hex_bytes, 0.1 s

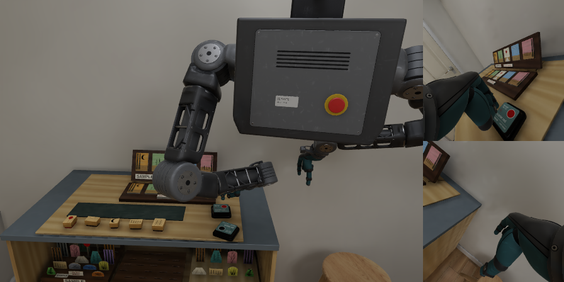R 391 529 1102, -1 100 -1, -10 1 100, 53, tips 15 0 124, 15 93 125, 6 44 74, -10 40 66. L 56 572 997, -25 94 22, 85 33 -41, 0, tips 21 -44 81, 18 -46 124, 6 -44 75, -10 -40 66. Base. Camera 652, 1 33 95, 100 -2 0

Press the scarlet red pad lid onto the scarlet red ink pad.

80080080080080080071D8008008008008008008008008008008008007EF7F674080E7FD802FFF8008008007F37EF806800800800800800800800800800
